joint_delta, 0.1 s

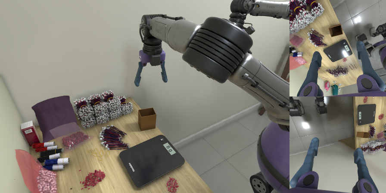R joints 114 5 -93 75 -51 79 -88, 442 98 316, -16 35 -92, 41 87 26, 100. L joints -28 128 24 90 124 -82 0, 477 452 269, -1 0 -100, -24 -97 0, 100. Torso joints 152. Camera -54 796 649, 70 -42 -59, -50 -87 2

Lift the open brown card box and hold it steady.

R471515503525506430560500 L452513516471502524471500
